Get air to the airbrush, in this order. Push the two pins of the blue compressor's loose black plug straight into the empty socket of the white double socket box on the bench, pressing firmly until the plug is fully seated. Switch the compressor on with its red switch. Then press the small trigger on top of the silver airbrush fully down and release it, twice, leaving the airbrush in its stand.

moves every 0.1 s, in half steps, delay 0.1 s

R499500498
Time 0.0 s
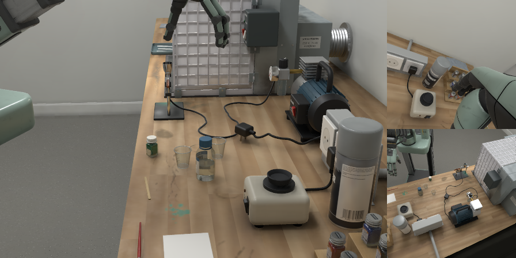C523 R501543479500600500592500460096t515488623i521606624m504606625r487607622e453504491

hold
Ri501500500r500489501
R501498497i502500500m501500500r500458494
Rm502500500r502436467
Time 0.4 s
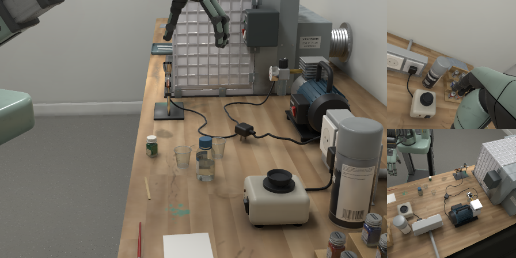C523 R501543479500600500592500460096t515488623i521606624m504606625r487605622e453504491

Rm502500500r503448447
Ri501500500r502476456
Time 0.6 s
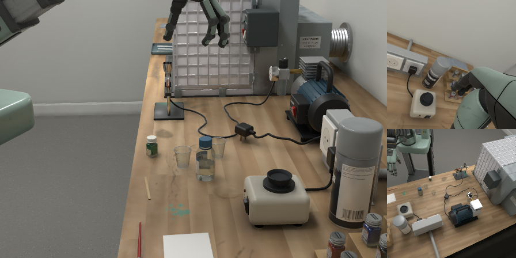C523 R501543479500600500592500460096t515488623i523605624m505606625r488565615e453504491

Rr501495477
Rr500499493
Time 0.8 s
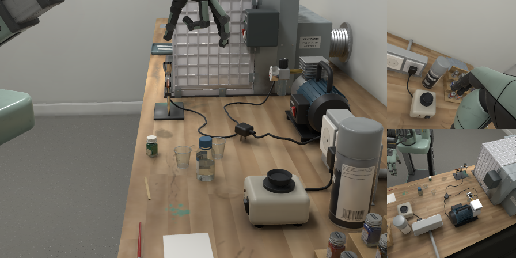C523 R501542479500600500592500460096t515488623i523606624m506606625r490540575e453504491

Ri500498501r500500495
R504504505500498500500t500504501i500493501m500496500
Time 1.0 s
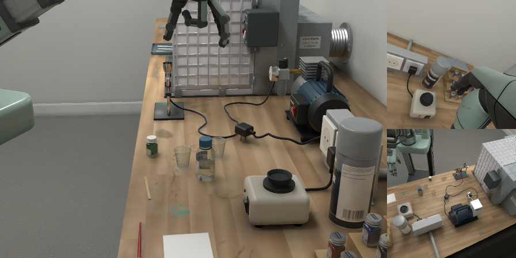C523 R501542479500600500592500460096t515488623i524605624m506606625r490539570e453504491

R507510514498494501500t500507501i500490501m500493500
R514524533496486499500t500510501i500489500m500490500
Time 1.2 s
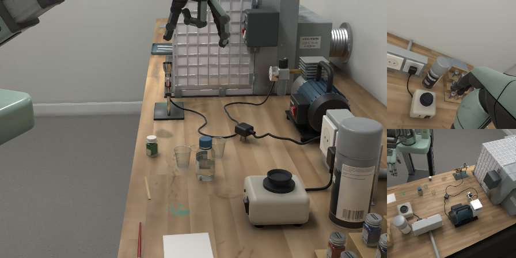C523 R501543479500600500592500460096t515488623i524603625m506606625r490540567e453504491

R521536554493478498500t500510501i500490500m500489500
R530552574493470498500t500511500i500496500m500489500
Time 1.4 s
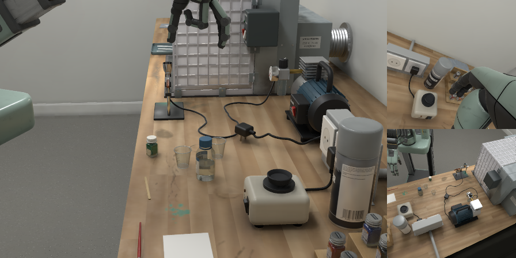C523 R502544481500600499593500463088t515495624i523595626m506600625r490540566e454505493

R536564591491462499500t500505500i500495500m500495500
R542572602489458500500t500504500m500495500
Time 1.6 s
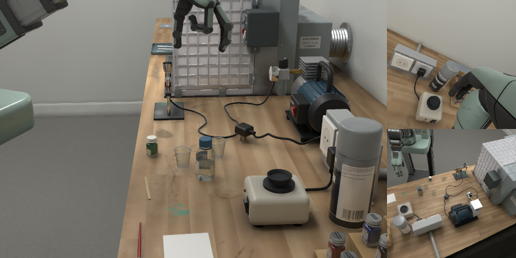C523 R505549489501600496596498473073t515502625i523590626m506591625r490540566e456512499

R542574608489456498500i501500500m500499500
R544574608489456498500t500511500i500497500m500494499r500500498
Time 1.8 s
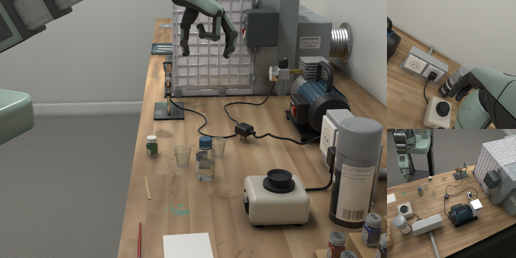C523 R508554496501600493598498483071t515503624i523588625m506590625r490540566e457514502

R542574608490456497500t500501500i500499500m500499500r500500499
R544574608490456497500t500503500i500498500m500498500
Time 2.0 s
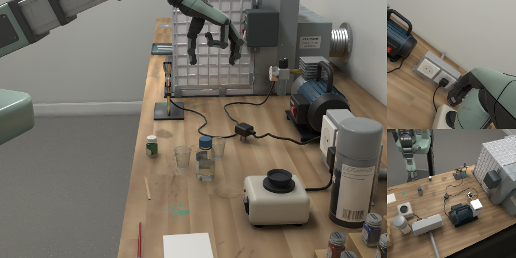C523 R512561505503599490600497495067t515506625i524588626m506588625r490540566e459520508

R543572610490456497500t500497500m500501501r500500501
R544572609489456498500i500501500
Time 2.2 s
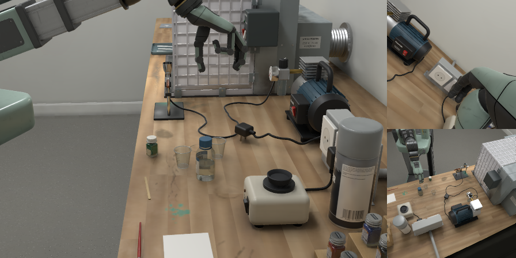C523 R515567514505599487600496509064t515508625i524587625m506587625r490540565e462525514

R544572608489456498500
R544574608489456498500
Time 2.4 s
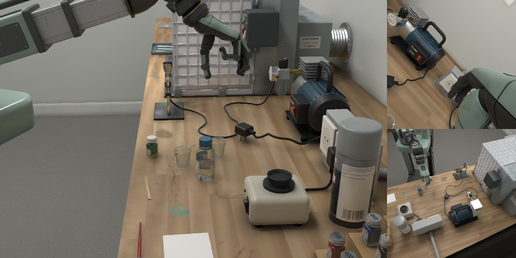C523 R519573524507598484598496522065t515507625i524587625m506587626r490540566e465530520

R541576606490456497500
R541578606490458497500
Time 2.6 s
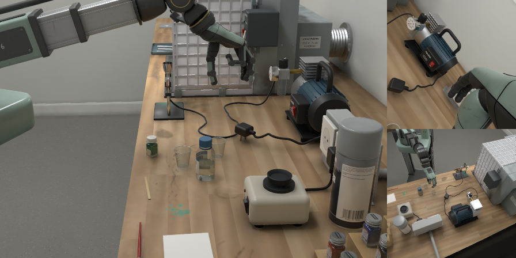C523 R523580533510598481594497534065t515507625i524587625m506587626r490540566e469536526

R540580603490458497500
R539584594491462499500
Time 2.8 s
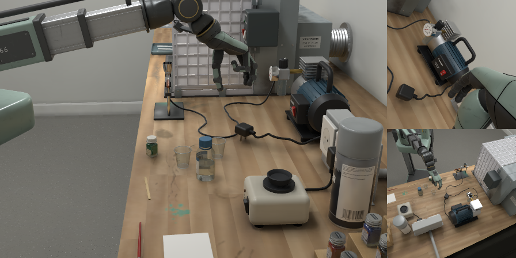C523 R527587542513597480589497546065t515507625i524587625m506587626r490540566e473541532

R534590586491464499500
R528588569493472498500
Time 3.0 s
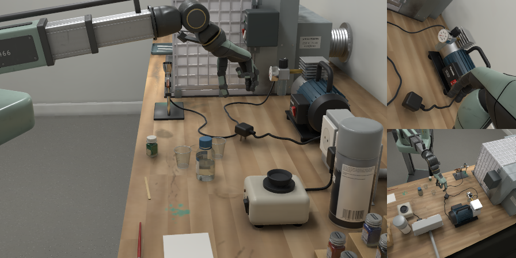C523 R531596553517596478581499559065t515507625i524587625m506587626r490540566e479550540

R520582552496478499500
R514566535497486499500
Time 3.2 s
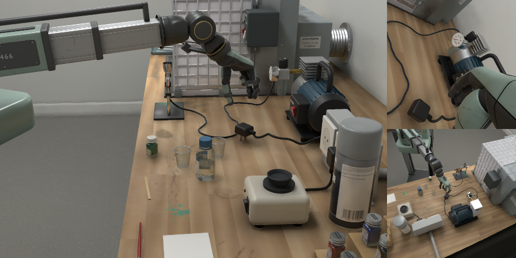C523 R533602558519596477577500564065t515507625i524587625m506587626r490540566e480554542

R509548520498490501500
R503528509
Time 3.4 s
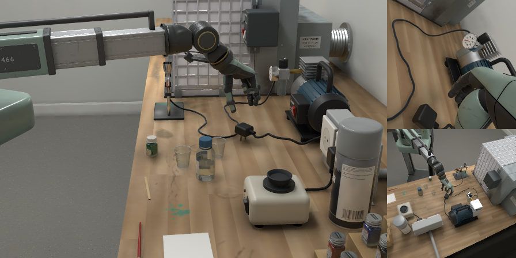C523 R535608562520595477573501568065t515507625i524587625m506587626r490540566e483559545

R501512502
hold
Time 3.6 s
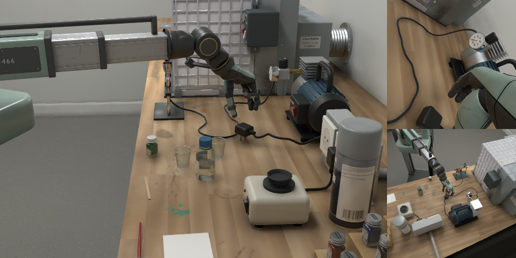C523 R535612563520595477572501570065t515507625i524587625m506587626r490540566e483562546

hold
hold
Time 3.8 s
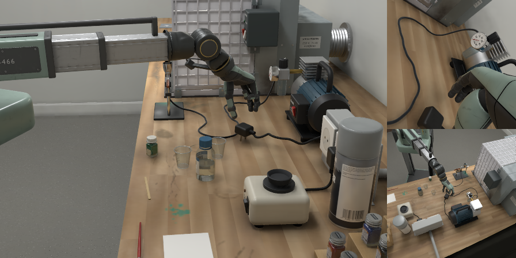C523 R535612563520595477572501570065t515507625i524587625m506587626r490540566e483562546

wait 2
R501496496
hold
R501496496
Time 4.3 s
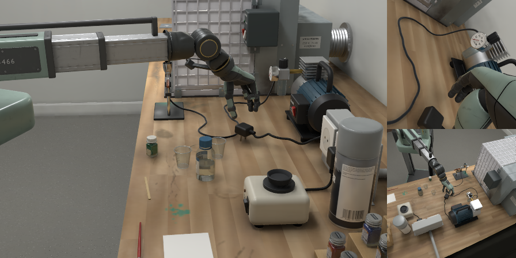C523 R535612563520595477572501570065t515507625i524587625m506587626r490540566e483562546

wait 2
R501506496t500501500i500498500m500498500
R499514496t500504500i500495500m500495500
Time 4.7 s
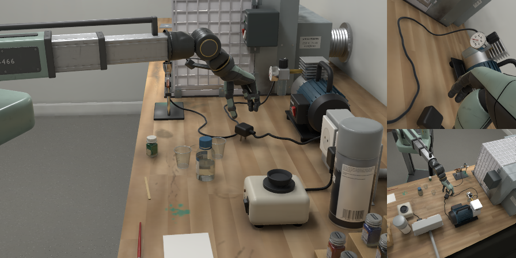C523 R535612563520595477572501570065t515507625i524587625m506587626r490540566e483562546

R499528496
R499540496501498497500t500504500i500495500m500495500
